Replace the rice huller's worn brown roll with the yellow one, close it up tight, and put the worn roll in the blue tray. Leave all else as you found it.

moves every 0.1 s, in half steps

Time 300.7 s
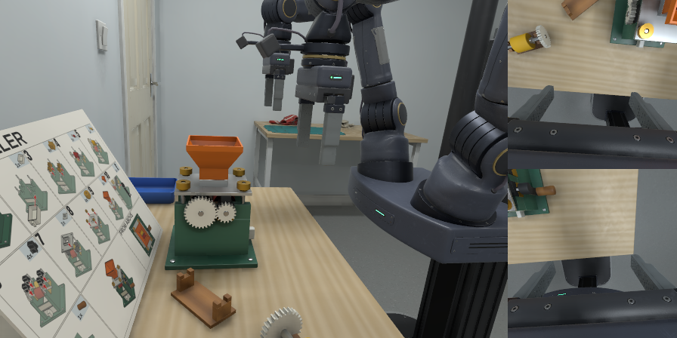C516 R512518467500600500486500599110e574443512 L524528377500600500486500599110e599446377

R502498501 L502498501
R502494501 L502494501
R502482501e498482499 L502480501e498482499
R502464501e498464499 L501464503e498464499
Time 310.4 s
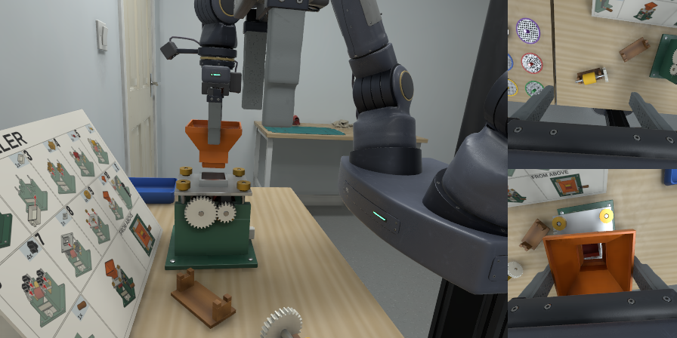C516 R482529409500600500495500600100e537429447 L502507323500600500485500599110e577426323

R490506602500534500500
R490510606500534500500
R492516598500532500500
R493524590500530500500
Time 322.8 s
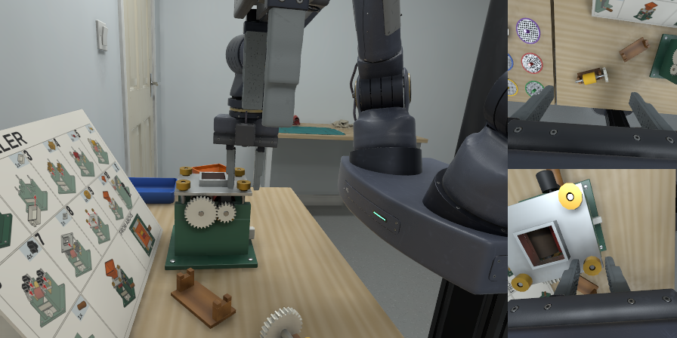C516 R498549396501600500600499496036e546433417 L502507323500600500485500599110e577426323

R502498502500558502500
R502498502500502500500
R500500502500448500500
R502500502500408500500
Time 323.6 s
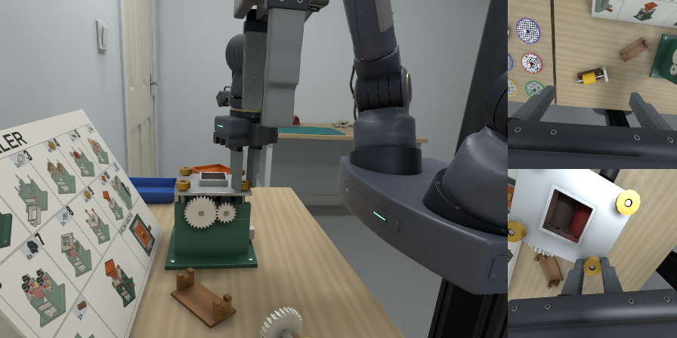C516 R498549396500600500570500571023e541432425 L502508323500600500485500599110e577426323

R502500502500386500500
R502500502500388500500
R502500502500388500500
R502500502500388498500
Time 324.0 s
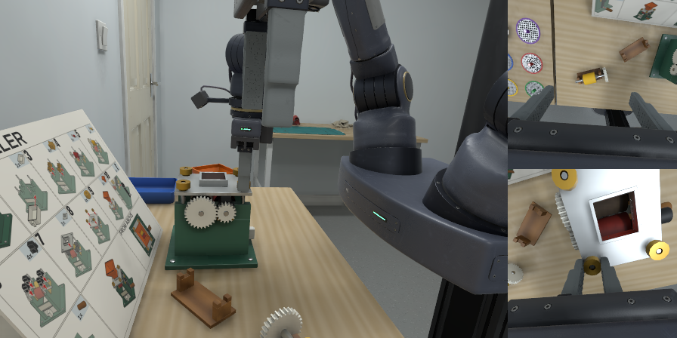C516 R498549396500600500493500600023e535433433 L502507323500600500485500599110e577426323

R502500502500390498500
R502500500500388500500
R502500500500390500500
R502500500500388500500
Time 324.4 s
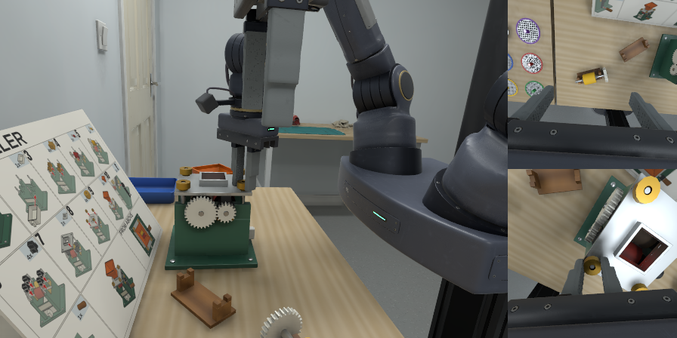C516 R498549396500600500422500562023e530434440 L502507323500600500485500599110e577426323

R502500500500388500500
R502500500500388500500
R502500500500386500500
R502500500500388500500
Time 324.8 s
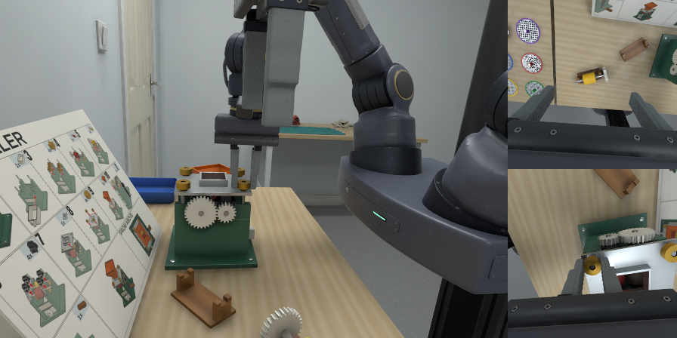C516 R498549396500600500401500484023e525437447 L502507323500600500485500599110e577426323

R502500500500386500500
R502498500500388500500
R502498500500388500500
R502498500500386500500
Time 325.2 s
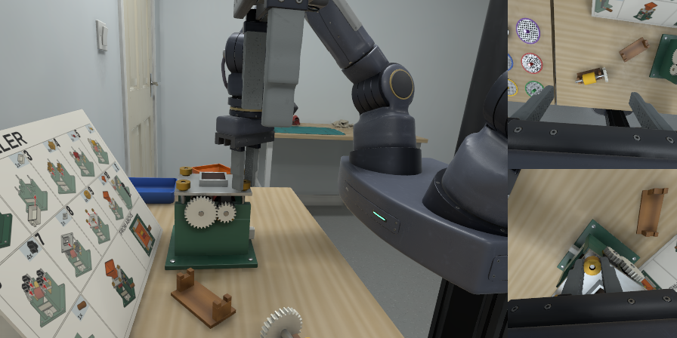C516 R498549396500600500437500422023e520441453 L502507323500600500485500599110e577426323

R502500500500386500500
R502500500500386500500
R502500500500388500500
R502500500500394502500
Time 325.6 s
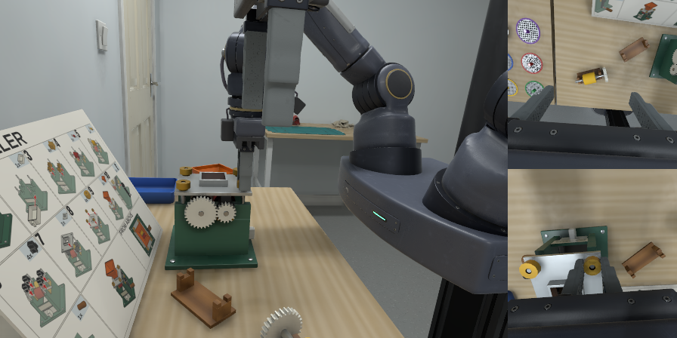C516 R498549396501600500515500401023e515446458 L502507323500600500485500599110e577426323

R502500500500432502500
hold
R502500502500496500500
hold
hold
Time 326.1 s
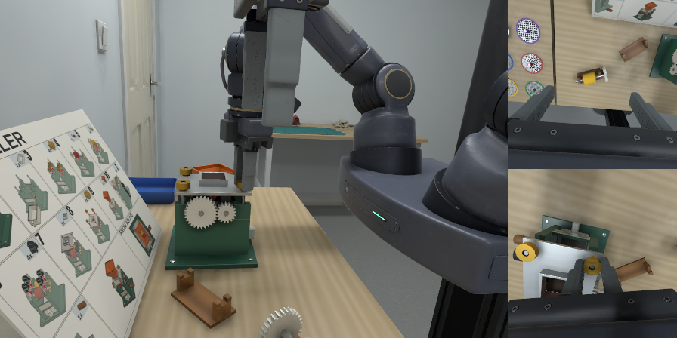C516 R498549396500600500544500410023e514448459 L502507323500600500485500599110e577426323

R502500502500508500513
R502500502500522500500
R502500502500556500500
R502500502500592500500
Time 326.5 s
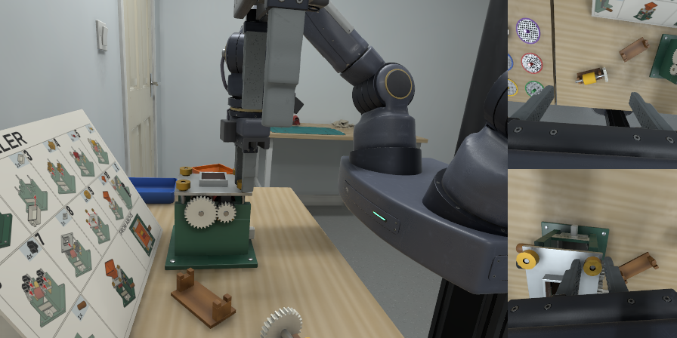C516 R498549396501600500526500403036e515446458 L502507323500600500485500599110e577426323

R502498500500610500500
R502498500500612500500
R502498500500614500500
R502498502500614502500
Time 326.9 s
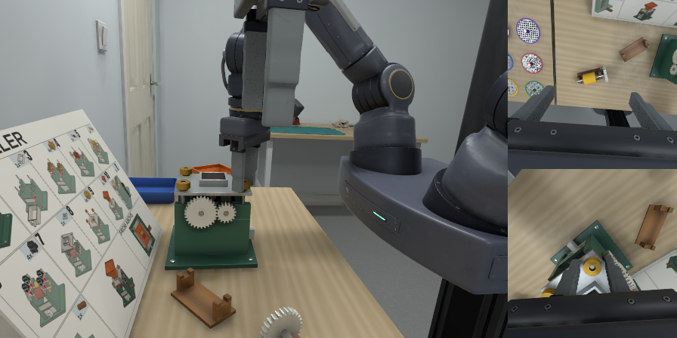C516 R498549396500600500447500415036e519442453 L502507323500600500485500599110e577426323

R502498502500614500500
R502498502500614500500
R500498500500614500500
R502498500500612500500
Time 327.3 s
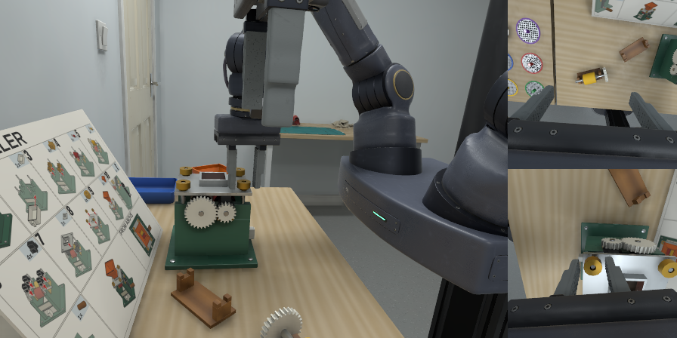C516 R498549396500600500402500482036e524438448 L502507323500600500485500599110e577426323

R502498502500614500500
R502500502500614500500
R502500502500614500500
R502500502500610500500
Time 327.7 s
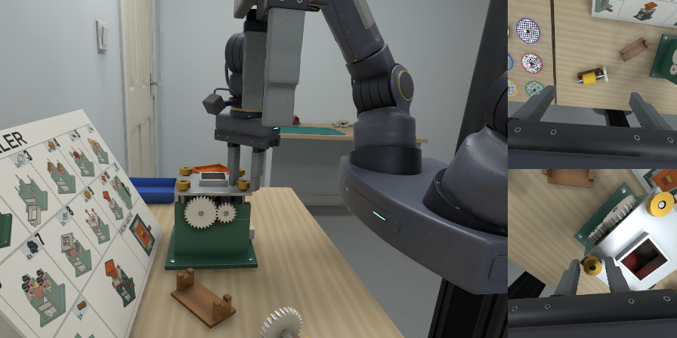C516 R498549396500600500422500562036e529435441 L502507323500600500485500599110e577426323

R502498502500612500500
R502498500500612500500
R500498500500614500500
R500500502500612500500
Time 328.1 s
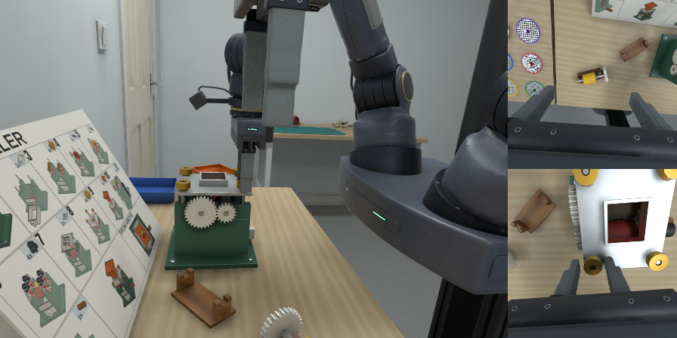C516 R498549396500600500494500600036e534433434 L502507323500600500485500599110e577426323

R502500502500610500500
R502498502500612502500
R502498502500612502500
R502498502498612500500
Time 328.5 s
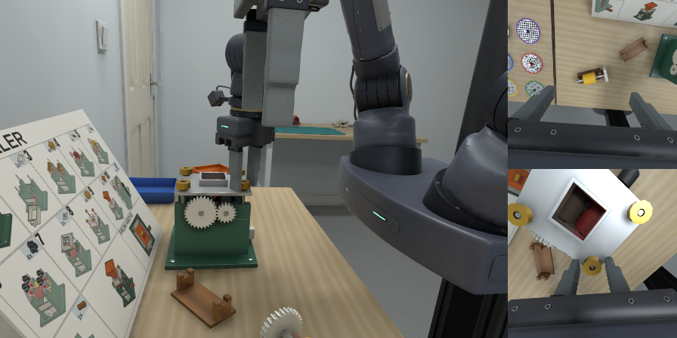C516 R498549396500600500570500571036e541432426 L502507323500600500485500599110e577426323

R502500502498610500500
R502500502500612500500
R502498502500614500500
R502498502500606500476
